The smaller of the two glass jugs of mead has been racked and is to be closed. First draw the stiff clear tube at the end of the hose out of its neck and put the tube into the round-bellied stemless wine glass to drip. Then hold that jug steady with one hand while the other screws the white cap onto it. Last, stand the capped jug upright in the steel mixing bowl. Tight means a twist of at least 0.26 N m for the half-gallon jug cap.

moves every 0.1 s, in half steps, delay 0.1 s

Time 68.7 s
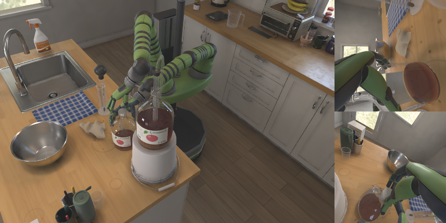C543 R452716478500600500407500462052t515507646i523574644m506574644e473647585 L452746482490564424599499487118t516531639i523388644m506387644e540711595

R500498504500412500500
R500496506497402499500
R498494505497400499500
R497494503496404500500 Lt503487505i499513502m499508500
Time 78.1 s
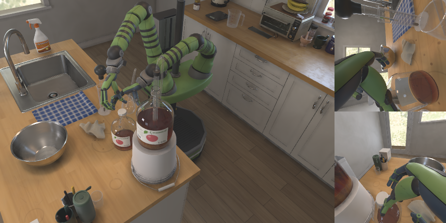C543 R446710484543580458429501429058t515504646i523578644m506577644e469647615 L454733497490564424599500487118t515535637i523380638m506380638e549686604

R484522513476492477500
R490518508483494485500
R496510506
hold
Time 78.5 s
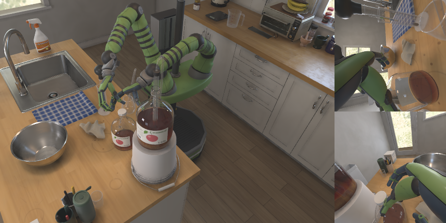C543 R444713485555568451433500426058t515504646i523578644m506577644e454652621 L454733497490564424599500487118t515535637i523380638m506380638e549686604

hold
hold
hold
R510510494 L532486526
R520522486 L562472549
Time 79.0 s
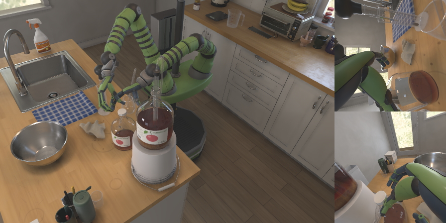C543 R444714485555567450433500426058t515504646i523578644m506577644e453653622 L455733498490564424599500487118t515535637i523380638m506380638e550685604

R530534477 L589460568
R533538474 L599456577
R530538473 L602458580
R525534477 L597460578
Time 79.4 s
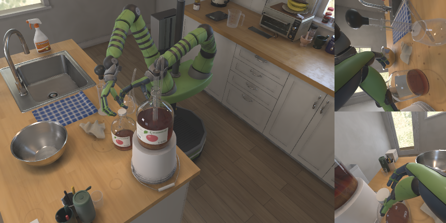C543 R448719481555567450433500426058t515504646i523578644m506577644e451653617 L469726508490564423599500487118t515535637i523380638m506380638e565670612

R518522486 L572470558
L542482535
hold
Rt501499500i500498500m500497500
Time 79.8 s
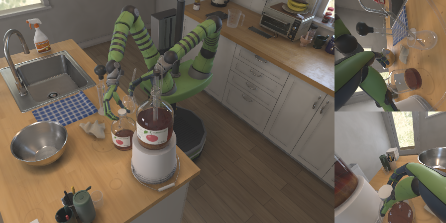C543 R450722479555567450433500426059t514503646i523578644m506577644e450653615 L478723516490564424599500487118t515535637i523380638m506380638e574664618

Ri500495500m500495500
Rm500495500
Rt500499500i500495500m500495500
Ri500496500m500495500
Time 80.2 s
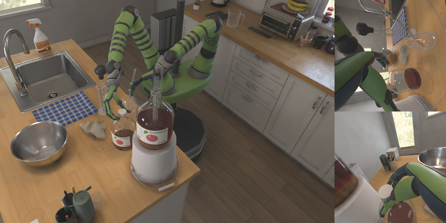C543 R450722479555567450433500426055t515501645i523572644m506571644e450653615 L478723516490564424599500487118t515535637i523380638m506380638e574663618

Ri500495500m500495500
Rt500499500i500495500m500495500
Ri500495500m500495500
Ri499495500m500495500
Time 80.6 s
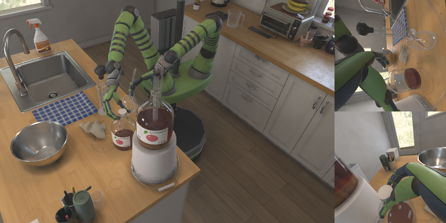C543 R450722479555567450433500426053t514499645i524568644m506565644e450653615 L478723516490564424599500487118t515535637i523380638m506380638e574663618

Rt501499500i499495500m500501500
Ri500494500
Rt500499499m500501499
Rt500499499i500494499
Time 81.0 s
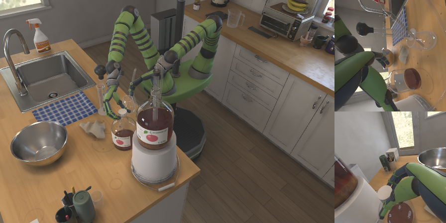C543 R450722478555567450433500426052t515498645i524564644m506566644e450653615 L478723516490564424599500487118t515535637i523380638m506380638e574663618

Ri499493500
hold
Ri499493499
Rt500504501i499495498m500499500
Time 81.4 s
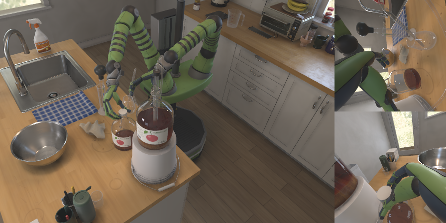C543 R450722478555567450433499426051t515498644i524561645m506566643e450653615 L478723516490564424599500487118t515535637i523380638m506380638e574663618

Rt500517503i498488495m500495498
Rt501533504i497480491m500490496
Rt502540502i496474488m500488495
R505498502t503535501i496473487
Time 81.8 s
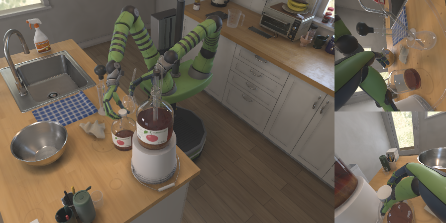C543 R450722478555567450433499426039t513509647i524561644m507564643e450653615 L478723516490564424599500487118t515535637i523380638m506380638e574663618

R505482502t504534500i495469486m499484495
R505460502502500499500t505533500
R498434501500502500500t506532500
R485414500497506499500t509532500i485474487
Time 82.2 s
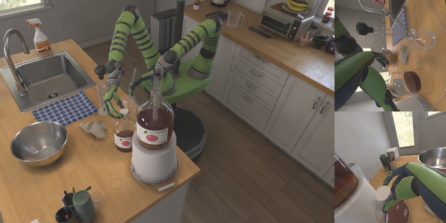C543 R451719478555568451433500426031t509512648i535557645m506561643e454652615 L478723515490564424599500487118t515535637i523380638m506380638e574663618

R466412496496512500500t512531500i484472485
R444412494496518500500t513531499i485471484
R425420491496524501500
R411424488496528501500t510533500i494471485m500494498
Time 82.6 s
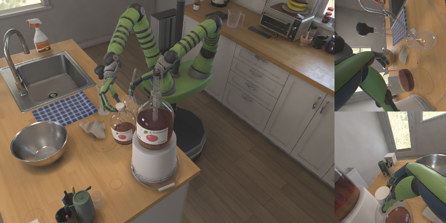C543 R444707477550567446427499432031t516510647i526557645m506556641e460649615 L478723516490564424599500487118t515535637i523380638m506380638e574663618

R405432484494530502500
R405436482494532502500
R403436482494532502500
R404436484494534502500t510532499i488472484
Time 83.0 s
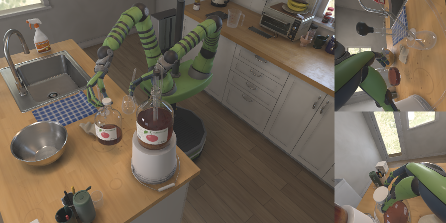C543 R428698473540567437417497444030t514511648i531556645m506557642e466647609 L478723515490564424599500487118t515535637i523380638m506380638e574663618

R401436483494534502500
R403440482494534502500
R401442483496534501500t510531500i497471485
R398446482496534501500t506536499i499470485m500493498
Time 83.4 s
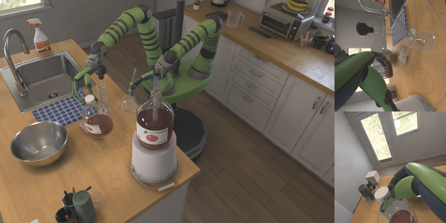C543 R414690469528566430409495458031t519510647i519557645m506555641e469646604 L478723516490564424599500487118t515535637i523380638m506380638e574663618

R398454480496532501500t502537499i498469485m500494499
R399464479496532501500
R402470481498532501500t506536499i495468485m500488495
R402492476500532500500t498531495i497482492m500487497
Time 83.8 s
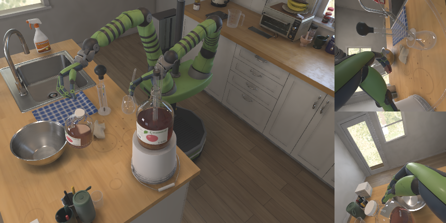C543 R398683466515565425403494475001t520529648i519541639m506549640e470647594 L478723516490564424599500487118t515535637i523380638m506380638e574663618

R402498474500530500500t498532495m500489498
R415500480498526501500t496498499i501504504m500506506
R444498490t498498499m500505506
Rt499499498m500504504
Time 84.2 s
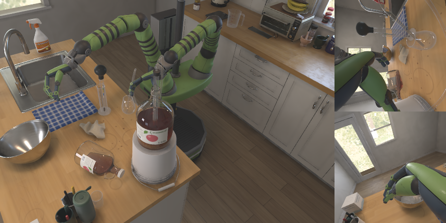C543 R381682461503565424401494491000t515530647i523544644m506545643e465650583 L478723515490564424599500487118t515535637i523380638m506380638e574663618

R492498501t500502499
R497498503501502502500t500504499
Rt500505499
Rt500505499
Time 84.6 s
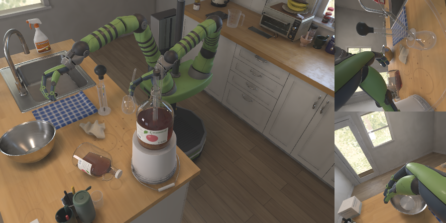C543 R380682461501565424401493492000t515534646i523545644m506545644e464650582 L478723516490564424599500487118t515535637i523380638m506380638e574663618

Rt500505500i499496498m500498499
Rt500503500i499496498m500498499
hold
hold
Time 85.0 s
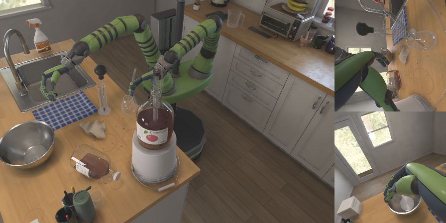C543 R380683461501565424401493492000t515535646i523545644m506545644e464650582 L478723516490564424599500487118t515535637i523380638m506380638e574663618

hold
hold
hold
hold
